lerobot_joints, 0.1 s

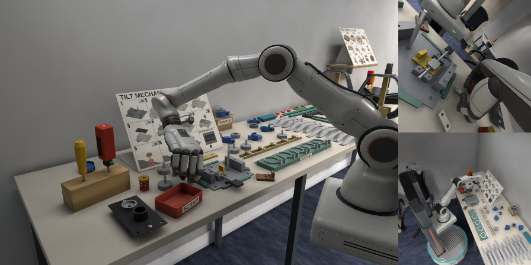R joints -6 49 69 -14 121 156, 594 157 19, -2 24 -97, -93 35 11, 6, tips 25 47 155, 26 87 156, 9 61 106, -14 57 94, -30 56 85. Torso joints 428. Base. Camera 134 880 476, 47 -83 -31, -87 -49 1
{"j1.pos": -5.8, "j2.pos": 49.1, "j3.pos": 68.7, "j4.pos": -14.4, "j5.pos": 121.5, "j6.pos": 156.2, "grip.pos": 5, "thumb_x.pos": 24.8, "thumb_y.pos": 46.5, "thumb_z.pos": 154.8, "index_x.pos": 25.5, "index_y.pos": 86.7, "index_z.pos": 156.4, "middle_x.pos": 8.7, "middle_y.pos": 61.5, "middle_z.pos": 105.9, "ring_x.pos": -13.8, "ring_y.pos": 56.9, "ring_z.pos": 93.8, "little_x.pos": -30.3, "little_y.pos": 55.6, "little_z.pos": 84.8, "t1.pos": 428.1, "forward.pos": 0.0, "left.pos": 0.0, "turn_left.pos": 0.0}

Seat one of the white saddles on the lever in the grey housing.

{"j1.pos": -5.8, "j2.pos": 49.2, "j3.pos": 68.8, "j4.pos": -14.2, "j5.pos": 121.2, "j6.pos": 156.2, "grip.pos": 5, "thumb_x.pos": 24.6, "thumb_y.pos": 46.1, "thumb_z.pos": 154.6, "index_x.pos": 25.3, "index_y.pos": 86.9, "index_z.pos": 156.2, "middle_x.pos": 8.6, "middle_y.pos": 61.5, "middle_z.pos": 106.1, "ring_x.pos": -13.9, "ring_y.pos": 57.3, "ring_z.pos": 93.7, "little_x.pos": -30.0, "little_y.pos": 55.6, "little_z.pos": 85.0, "t1.pos": 428.1, "forward.pos": 0.0, "left.pos": -0.1, "turn_left.pos": 0.0}
